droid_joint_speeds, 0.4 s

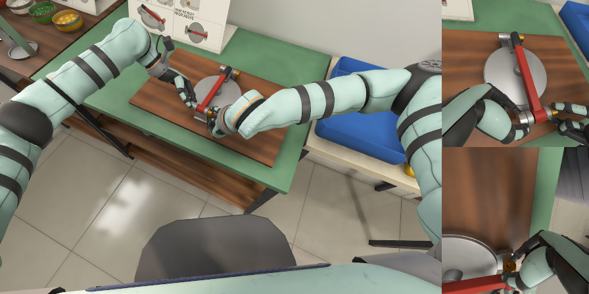R joints 77 46 -80 124 59 -73 -60, 466 -13 64, 88 32 -36, -44 26 -86, 8, tips 13 23 104, 13 52 105, 5 37 60. L joints 70 35 -52 70 130 -97 70, 508 42 66, -78 -38 -50, -63 38 68, 9, tips 13 -24 104, 13 -53 105, 6 -37 61. Torso joints 204. Base. Head -5 54. Camera 153 -6 503, 43 -5 -90, -8 -100 2

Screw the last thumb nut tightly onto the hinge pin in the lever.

[-0.37, 0.17, 0.60, -0.83, 2.60, 0.64, -1.81, 1.00, 0.001, 0.008, -0.003, 0.002, -0.005, -0.002, 0.000, 0.000, -0.004, -1.04, 0.09, 0.83, 1.02, -1.10, 1.29, -1.32, 1.00, 0.001, -0.003, -0.001, 0.000, 0.003, -0.001, 0.000, 0.000, -0.007, 0.000, 0.000, 0.000, 0.000, 0.00, 0.00]
